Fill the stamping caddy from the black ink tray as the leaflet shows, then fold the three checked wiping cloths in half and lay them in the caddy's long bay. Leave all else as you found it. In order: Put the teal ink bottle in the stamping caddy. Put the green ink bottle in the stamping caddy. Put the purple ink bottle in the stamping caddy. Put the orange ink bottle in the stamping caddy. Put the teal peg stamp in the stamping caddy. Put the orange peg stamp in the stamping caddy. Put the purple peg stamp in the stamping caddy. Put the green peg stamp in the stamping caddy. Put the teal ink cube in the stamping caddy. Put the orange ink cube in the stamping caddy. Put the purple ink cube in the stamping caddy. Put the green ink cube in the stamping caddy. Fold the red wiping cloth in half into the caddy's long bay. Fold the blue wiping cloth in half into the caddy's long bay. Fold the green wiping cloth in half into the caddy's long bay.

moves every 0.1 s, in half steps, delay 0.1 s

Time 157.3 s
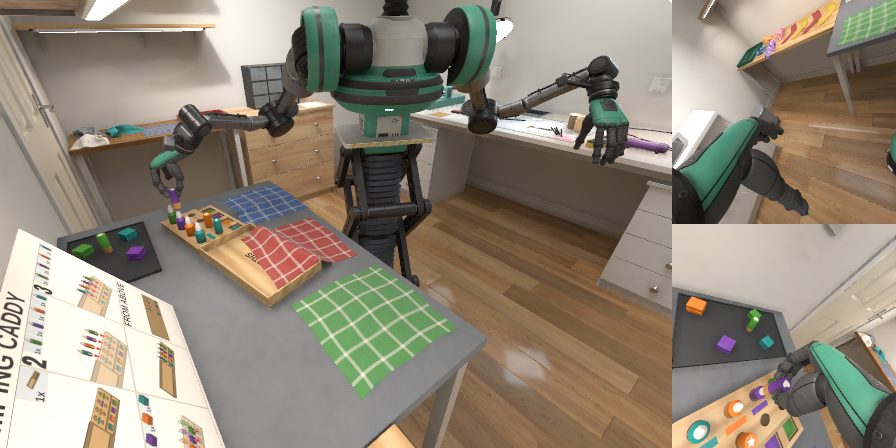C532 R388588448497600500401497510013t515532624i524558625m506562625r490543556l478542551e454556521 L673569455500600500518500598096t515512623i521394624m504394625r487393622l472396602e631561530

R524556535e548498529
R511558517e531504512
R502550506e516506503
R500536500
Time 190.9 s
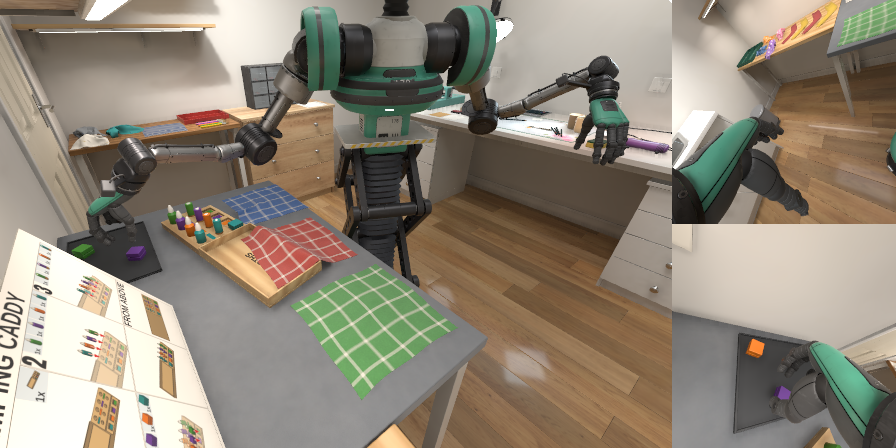C532 R368599403501600501400501491037t515521624i523573625m506573626r490540566l479539559e442565476 L673569455500600500518500598096t515512623i521394624m504394625r487393622l472396602e631561530

R435532444498472502500
R445528453498478502500
R456522460498482502500
R468516472498486500500
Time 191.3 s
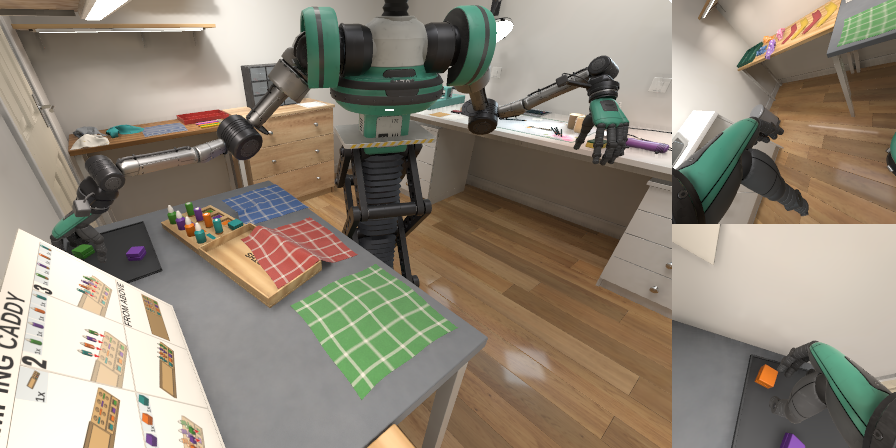C532 R353606391500600501404501472037t515521624i524573625m506573626r490540566l479539559e434555462 L673569454500600500518500598096t515512623i521394624m504394625r487393622l472396602e631561530

R481510481498490500500
R492506492
hold
R500500500
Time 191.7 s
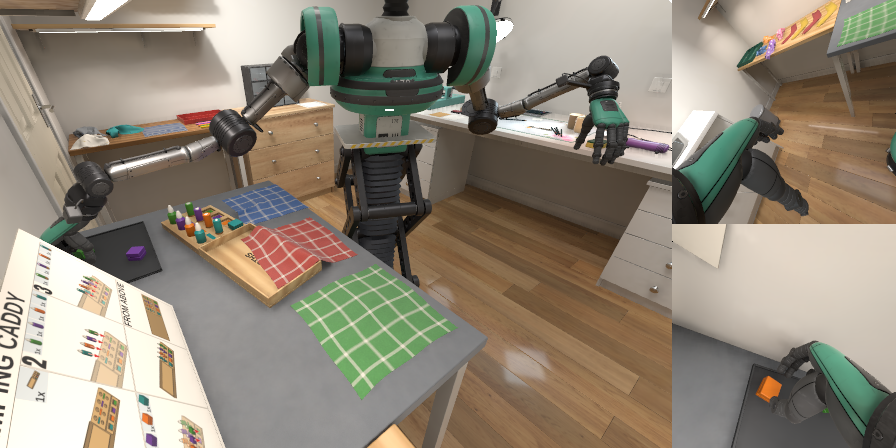C532 R351607389500600500405501468037t515521624i523573625m506573626r490540566l479539559e433552458 L673569454500600500518500598096t515512623i521394624m504394625r487393622l472396602e631561530

hold
R500502500t500497500i500503500m500503500
R498508500t500493500i500507500m500507500
R498516500m500506500
R498522500i500504500
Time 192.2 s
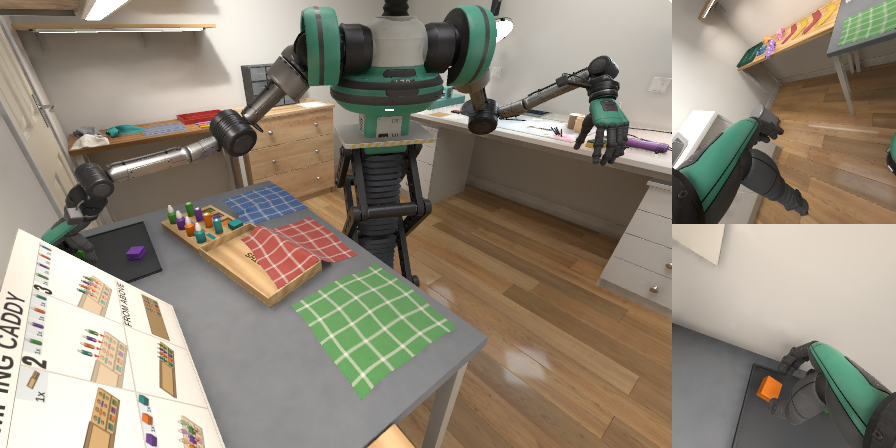C532 R350608389500600500405500468047t515516624i524578625m506578626r490540566l479539559e433552458 L673569455500600500518500598096t515512623i521394624m504394625r487393622l472396602e631561530

R500526500
R500528500
R500526500
R500522500
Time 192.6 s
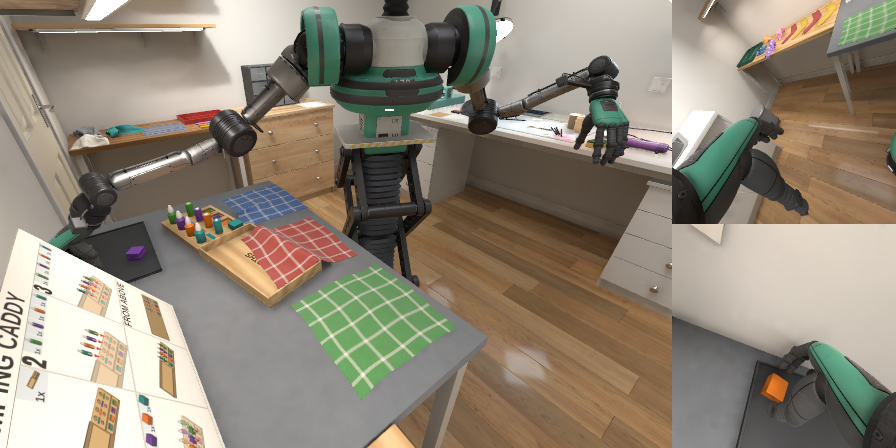C532 R350614388500600500405500468050t515514624i524579625m506579626r490540566l479539559e433551456 L673569455500600500518500598096t515512623i521394624m504394625r487393622l472396602e631561530

R500516502
R500510502
hold
hold
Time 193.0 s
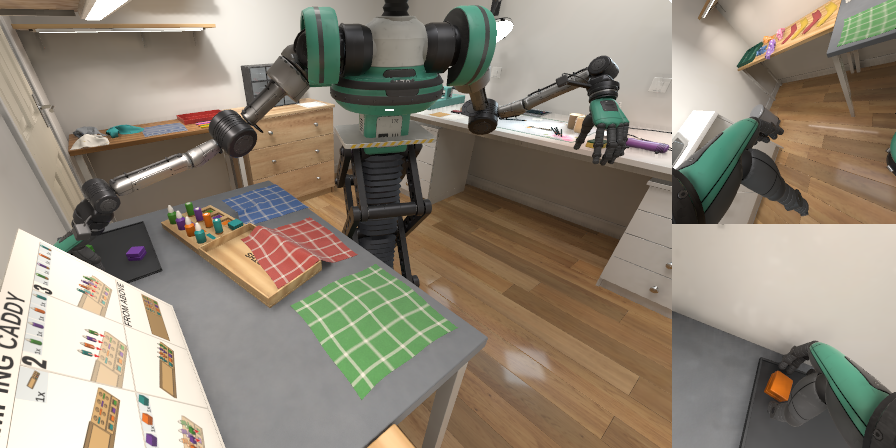C532 R350616389500600500405500468050t515514624i524579625m506579626r490540566l479539559e434551455 L673569455500600500518500598096t515512623i521394624m504394625r487393622l472396602e631561530

hold
Rt500506500i500495500m500495500
hold
Rt500506500i500495500m500495500
Rt500505500i500495500m500494500
Rt500504500i500496500m500494500
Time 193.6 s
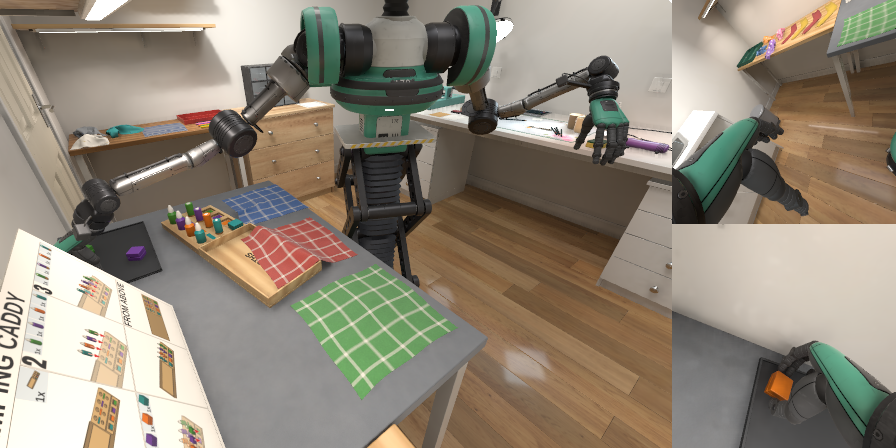C532 R350616389500600500405500468040t515520624i524575625m506574626r490540566l479539559e434551455 L673569455500600500518500598096t515512623i521394624m504394625r487393622l472396602e631561530

Rt500504500i500496500m500494500
Rt500504500i500496500m500494500
Rt500499500i500496500m500499500
Rt500501500i500501500m500498499
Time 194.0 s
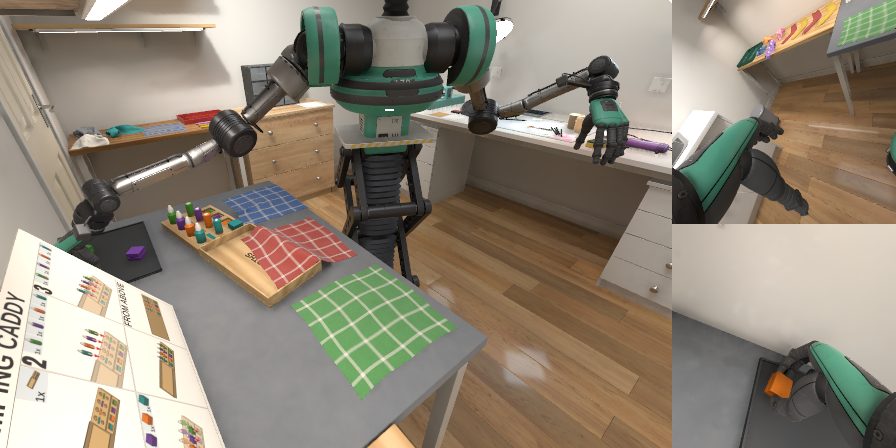C532 R350616389500600500405500468031t515522625i524569625m506569626r490540566l479539559e434551455 L673569455500600500518500598096t515512623i521394624m504394625r487393622l472396602e631561530

Rt500508498i500498499m500496498
Rt501516497i499496499m500493498r500500497l500500497
Rt501520495i499492498m500491497
Rt501518496
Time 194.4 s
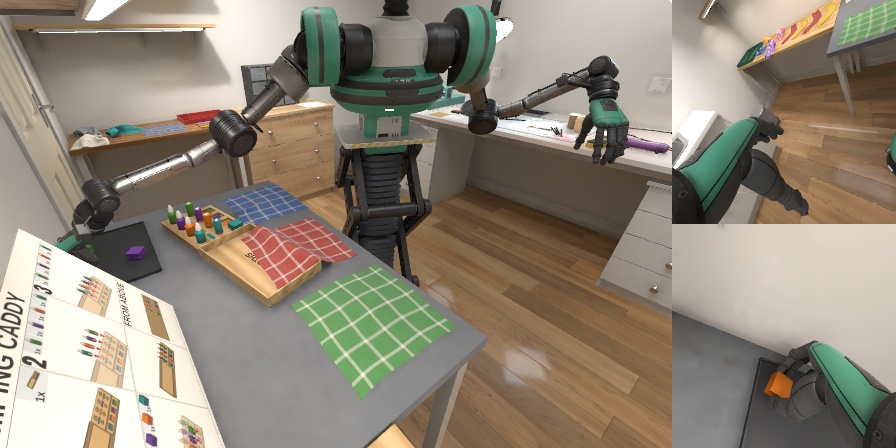C532 R350616389500600500405500468030t515524624i523569625m506568626r490540564l479540558e434551455 L673569455500600500518500598096t515512623i521394624m504394625r487393622l472396602e631561530

R500494500i499491498m500490496r500500497l501501498
R500484500l501501498
R502468502r500500497l501501498
R506456506m499490497r500500497l500500498
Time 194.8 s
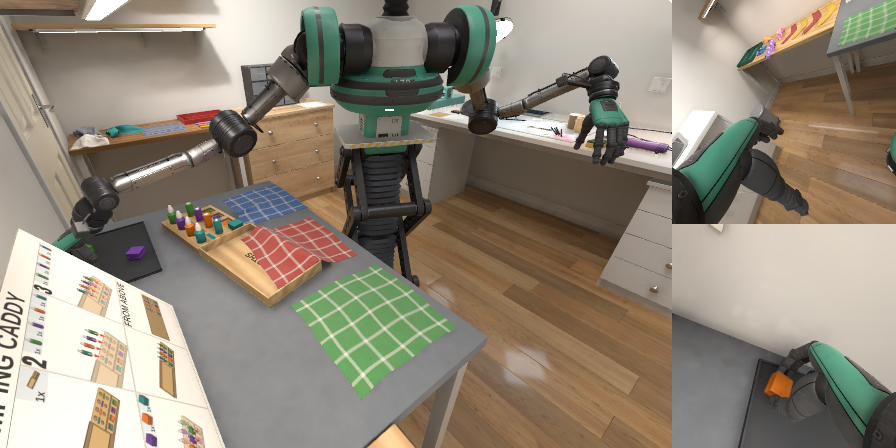C532 R350614389500600500405500468029t515524624i523569625m507568625r490540561l479540555e434552456 L673569454500600500518500598096t515512623i521394624m504394625r487393622l472396602e631561530

R515450517
R530448534t501518495r500501497l500500498
R543444552500500500500e511532582
R552440561e515530587
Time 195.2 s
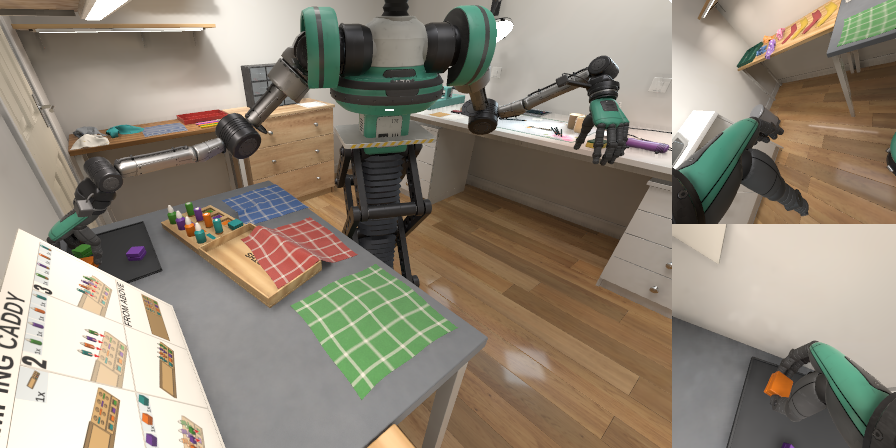C532 R355604393500600500405500468029t515524624i523569625m506568626r491541558l479541553e434556464 L673569454500600500518500598096t515512623i521394624m504394625r487393622l472396602e631561530

R558450567500508500500r499501499l500501499
R560470569500522498500
R558488567502534498500
R556496563502538498500r500501499
